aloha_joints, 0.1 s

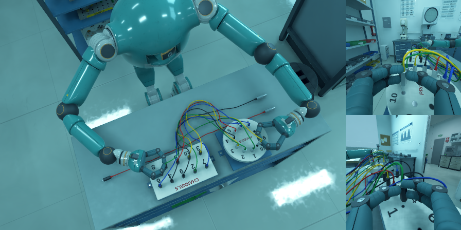R joints 58 67 -21 95 140 -31 16, 646 -178 99, 53 85 -5, 85 -53 7, 3, tips 0 -13 129, 12 4 131, -12 12 131. L joints 91 53 -33 41 143 -80 3, 707 187 131, 17 -98 -10, -98 -17 -6, 4, tips 0 12 130, 12 -7 130, -12 -11 131. Torso joints 337. Base. Camera 863 -158 1121, -37 8 -93, 37 93 -7
[1.591, 0.926, -0.572, 0.712, 2.503, -1.392, 0.058, 0.03, 0.000, 0.012, 0.130, 0.012, -0.007, 0.130, -0.012, -0.011, 0.131, 1.007, 1.162, -0.367, 1.650, 2.439, -0.541, 0.278, 0.02, 0.000, -0.013, 0.129, 0.012, 0.004, 0.131, -0.012, 0.012, 0.131, 0.337, 0.000, 0.000, 0.000]

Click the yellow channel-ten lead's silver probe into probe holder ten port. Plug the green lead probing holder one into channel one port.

[1.570, 0.898, -0.503, 0.696, 2.458, -1.410, 0.058, 0.00, 0.000, 0.001, 0.122, 0.012, 0.000, 0.126, -0.012, 0.000, 0.125, 1.002, 1.155, -0.371, 1.641, 2.454, -0.545, 0.297, 0.00, 0.000, -0.004, 0.124, 0.012, -0.004, 0.126, -0.012, 0.004, 0.127, 0.338, 0.000, 0.000, 0.000]
